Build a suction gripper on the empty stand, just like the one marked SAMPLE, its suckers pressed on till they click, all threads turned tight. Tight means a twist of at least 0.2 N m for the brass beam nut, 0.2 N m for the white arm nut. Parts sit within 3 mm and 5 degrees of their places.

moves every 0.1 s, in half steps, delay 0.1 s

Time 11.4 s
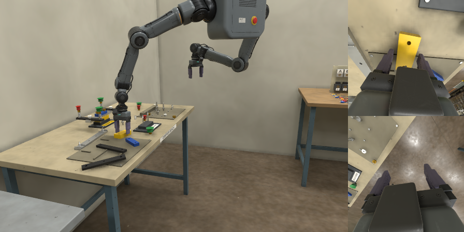C516 R541567752500600500583500556094e612540703 L420631622497600493591499458066e455495612

hold
hold
L500500500499500502468
hold
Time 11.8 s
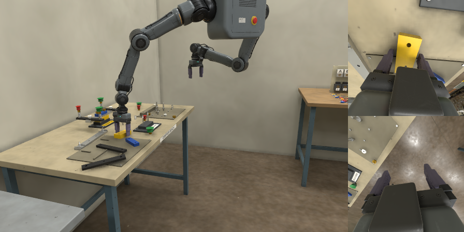C516 R541567752500600500583500556094e612540703 L420633622497600493591500458066e455496612

L500500500500500500500
hold
hold
hold
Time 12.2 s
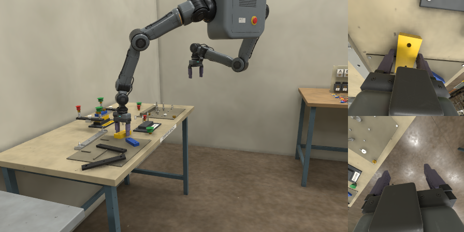C516 R541567752500600500583500556094e612540703 L420633622497600492591500458048e455496612

hold
hold
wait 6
L502480501
L504458505
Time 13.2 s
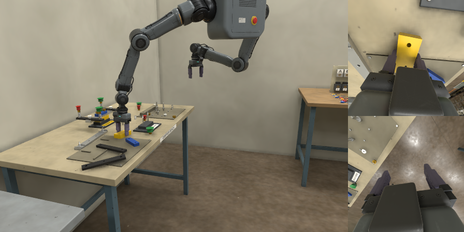C516 R541567752500600500583500556094e612540703 L421631622497600492591500458048e454495611

L511440519503498499500
L525430538503496499500
L538428552503496499500
L542430559504494498500e490452479
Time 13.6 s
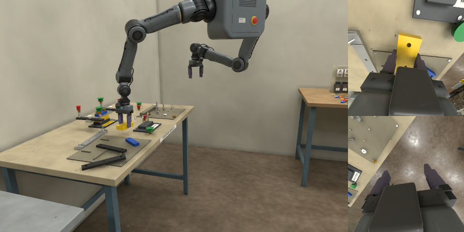C516 R541567752500600500583500556094e612540703 L426617629496600494592501460048e451482603

L545434562504494498500
L548440566504496498500
L553454569504496498500
L554466574504494498500
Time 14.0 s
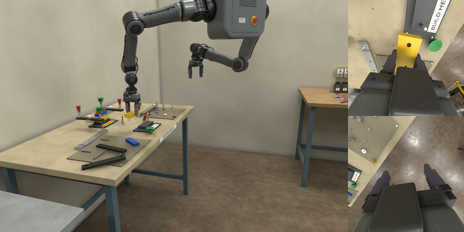C516 R541567752500600500583500556094e612540703 L437604643498600497593501464048e450476601

L556478578506494499500
L552490573506496499500
L545502559503496499500e494510542
L534506547
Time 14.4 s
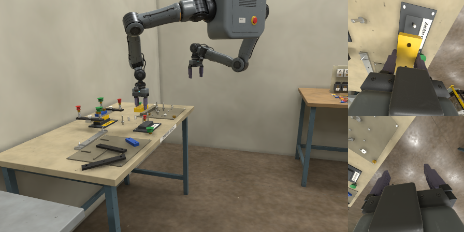C516 R541567752500600500583500556094e612540703 L449602658499600500595501468048e449477608

L518512527501498498500
L506516509501500498500
L502510501
L500502500
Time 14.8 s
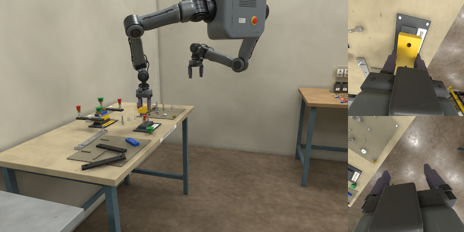C516 R541567752500600500583500556094e612541703 L451605662499600500595501468048e449480612

hold
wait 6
L498500499
L497504501
L499508502
